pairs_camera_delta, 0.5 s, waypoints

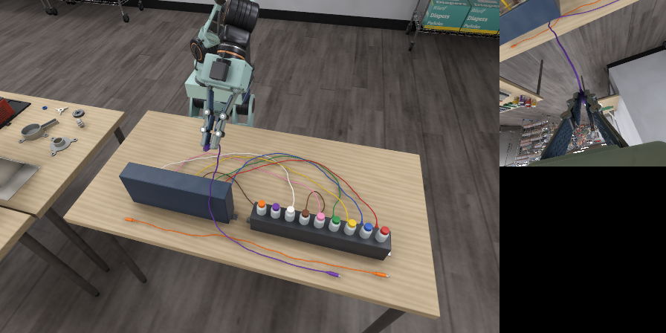R -90 -63 679, -25 96 13, 92 28 -26, 11. Base. Camera 936, -3 -66 -75

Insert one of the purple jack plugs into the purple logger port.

position x=+64 y=-66 z=+56 rotation rx=+13.1 ry=-1.4 rz=-8.9 grip=-11 | base forward=+0 left=+0 turn_left=+0.0
